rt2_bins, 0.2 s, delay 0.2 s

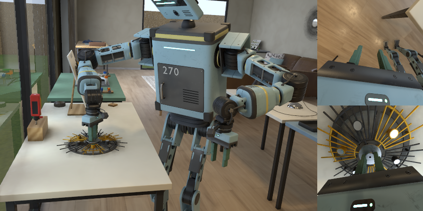R 419 -282 38, 0 0 -100, 99 15 0, 22. L 418 363 112, 0 1 -100, -36 -93 0, 45. Base. Camera 1413 693 598, -82 -50 -27, -53 84 5

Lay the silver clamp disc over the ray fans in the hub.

0 128 128 128 128 128 128 165 128 128 128 128 128 128 150 128 128 128
